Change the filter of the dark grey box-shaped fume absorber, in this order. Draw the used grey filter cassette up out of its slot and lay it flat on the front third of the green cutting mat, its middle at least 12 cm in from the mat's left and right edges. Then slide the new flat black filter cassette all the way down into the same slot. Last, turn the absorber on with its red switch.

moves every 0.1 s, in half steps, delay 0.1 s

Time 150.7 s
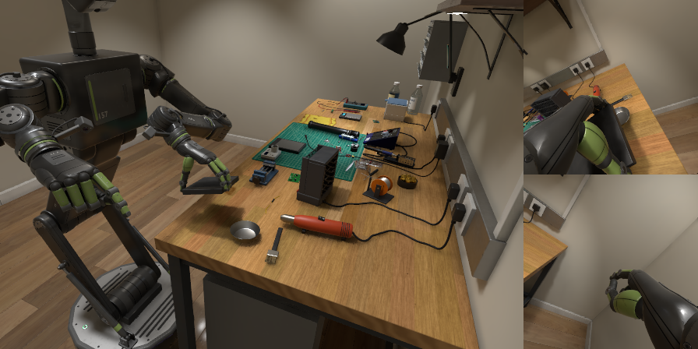C528 R436586372537590478577456453000t533578595i529610621m506540564r490537559l478537554e325555374 L470609444518593468404523515096t515518620i521389621m504390624r488390620l472394601e465596530

R566510563499484497500 L555424541471480491500e518486539
R566508563499486497500 L555424541471480491500e514486537
R566508563501486498500 L555426541472480489500e513486534
R566508563501484498500 L555426541472480489500e512486533
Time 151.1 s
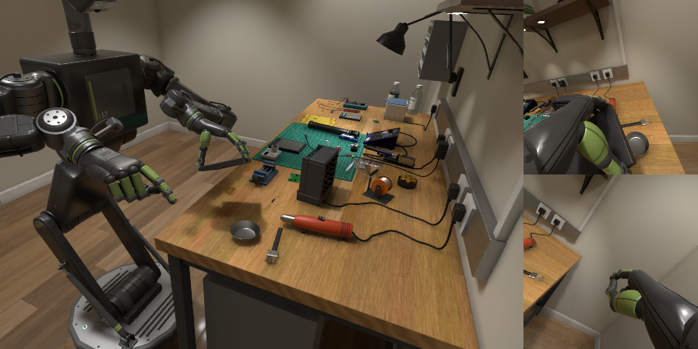C528 R452589385541589482581455462000t533578595i529610621m506540564r490537559l478537554e343558369 L483592452530582452405531494096t515518620i521390621m504390624r488390621l472394601e469593539

R564508562498484499500 L553430540471480491500e510488532
R566508563499484497500 L553436540471480491500
R566510563499484497500 L555444541472480489500
R566508563499484497500 L556452544472480489500
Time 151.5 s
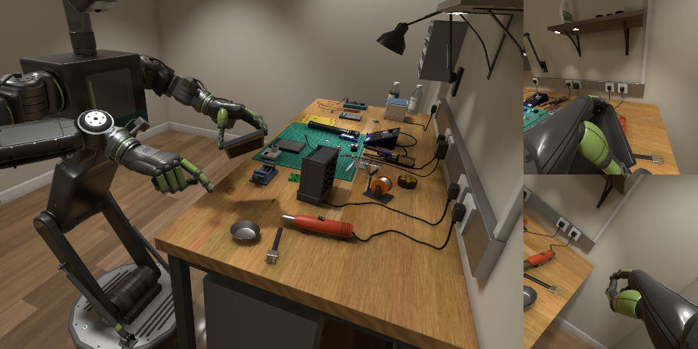C528 R467592398544589487585454472000t533578595i529610621m506540564r490537559l478537554e361562368 L496578460543568441410534473096t515519620i521390621m504391624r488391621l472394601e470591546

R566508563499484497500e578508510 L556458544472480489500
R566508563499484497500 L558466545469480490500t497483503r500511503e497504535
R564508562499486497500 L558472545469480490500e495504536
R566508563499486497500 L558478545472480489500e491508534
